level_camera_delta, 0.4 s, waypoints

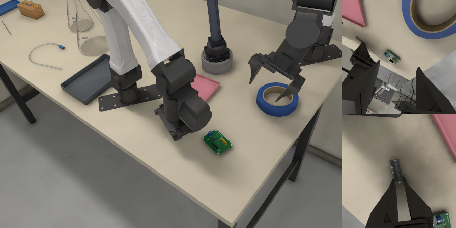R -74 664 592, -5 98 18, 89 -4 45, 17. L 177 569 588, -52 83 -22, 75 32 -57, 75. Camera 678, -8 73 68, 99 11 0

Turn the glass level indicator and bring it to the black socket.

R499494501500500499499 L496497493516486505453
